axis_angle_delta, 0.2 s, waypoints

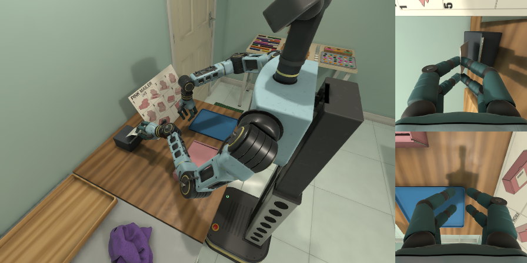R 479 -165 889, 0 0 -100, 100 1 0, 18, tips 19 -17 131, 19 17 131, -19 17 131, -19 -17 131. L 637 64 913, 93 0 -38, -38 0 -93, 0, tips 18 4 129, 19 -6 130, -19 -6 130, -19 4 130. Base. Camera 66 559 1636, 30 -62 -72, -90 -44 0

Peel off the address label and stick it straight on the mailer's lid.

right position: -0.1 0.0 0.0; gripper: 1.8; thumb: 0.0 0.0 0.0; index: 0.0 0.0 0.0; middle: 0.0 0.0 0.0; ring: 0.0 0.0 0.0
left position: -0.4 0.1 1.1; rotation: 0.19 -0.90 0.39 0.3; thumb: 0.0 -2.4 -1.6; index: 0.0 3.6 -2.9; middle: 0.0 3.7 -3.1; ring: 0.0 -3.4 -2.9
base: 0.0 0.0 0.0
